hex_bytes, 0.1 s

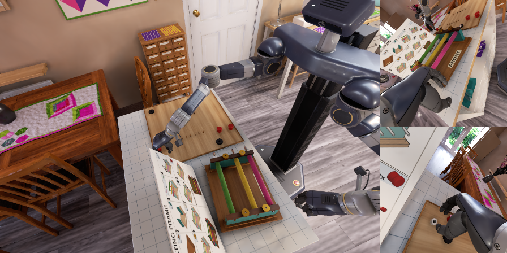R -210 790 513, 0 100 0, -98 0 -18, 31, tips 15 24 124, 23 70 126, 6 70 125, -10 40 66, -22 39 59. L 358 753 221, 0 100 0, 94 0 -35, 32, tips 15 -23 124, 24 -70 125, 6 -70 125, -10 -40 66, -21 -39 59. Base. Camera 1715, -8 76 65, 99 10 0

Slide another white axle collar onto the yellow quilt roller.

7FF7FB818800800800ADF800800800800800800800800800800800800800800800800800800800800800AB2800800800800800800800800800800800800800800800800800800
